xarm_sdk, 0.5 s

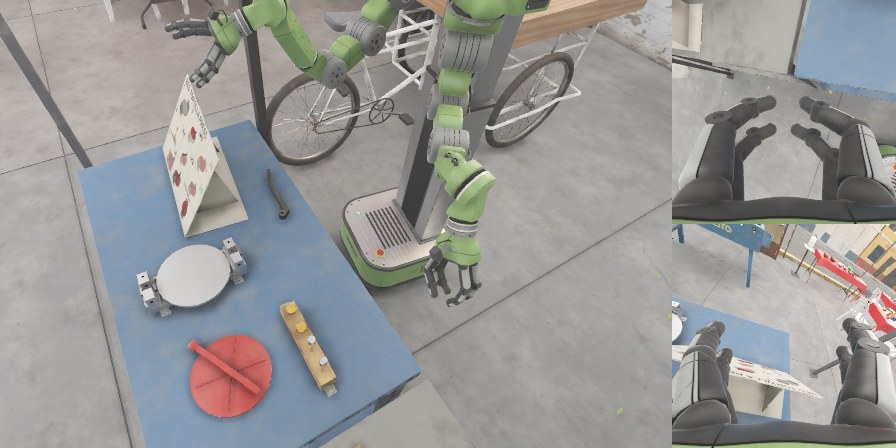R 751 -43 1225, 93 -2 -37, 16 -88 45, 126, tips 18 -74 147, 18 74 147, -18 74 147, -18 -74 147. L 355 700 1003, 20 46 -86, 32 -87 -39, 24, tips 18 24 146, 18 -17 145, -18 -17 145, -18 17 145. Base. Camera 762 978 1768, -25 -56 -79, -93 36 4
right.set_servo_cartesian([751.4, -43.0, 1224.8, 130.0, -54.4, 54.3])
right.set_gripper_position(850)
right.move_thumb(18.4, -73.9, 146.6)
right.move_index(18.4, 73.7, 146.7)
right.move_middle(-18.4, 73.7, 146.7)
right.move_ring(-18.4, -73.7, 146.7)
left.set_servo_cartesian([354.5, 700.0, 1002.5, -156.0, -18.9, 12.1])
left.set_gripper_position(164)
left.move_thumb(18.4, 23.9, 145.7)
left.move_index(18.4, -16.5, 144.7)
left.move_middle(-18.4, -16.5, 144.7)
left.move_ring(-18.4, 16.5, 144.7)
base.move(0.0, 0.0, 0.0)

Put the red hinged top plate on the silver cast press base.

right.set_servo_cartesian([754.4, -44.6, 1226.6, 127.8, -54.7, 55.9])
right.move_thumb(18.4, -73.8, 146.7)
right.move_index(18.4, 73.6, 146.7)
right.move_middle(-18.4, 73.6, 146.7)
right.move_ring(-18.4, -73.6, 146.7)
left.set_servo_cartesian([354.2, 699.9, 1002.7, -156.0, -18.9, 12.1])
left.set_gripper_position(206)
left.move_thumb(18.4, 23.5, 146.8)
left.move_index(18.4, -23.9, 146.6)
left.move_middle(-18.4, -23.9, 146.6)
left.move_ring(-18.4, 23.9, 146.6)
